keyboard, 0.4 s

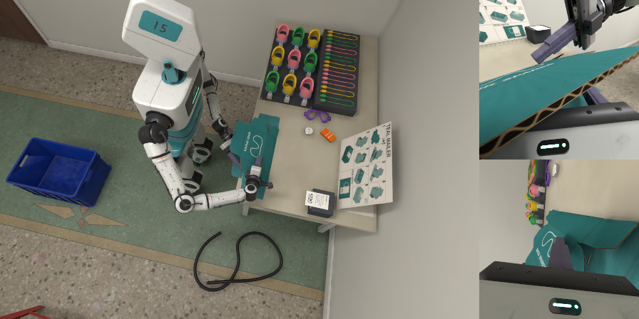R 134 1301 603, 22 42 88, -10 91 -41, 0. L 75 1354 597, 61 38 -70, -70 -14 -70, 87. Base. Camera 2159, 2 91 42, 100 -2 0

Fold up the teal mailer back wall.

-
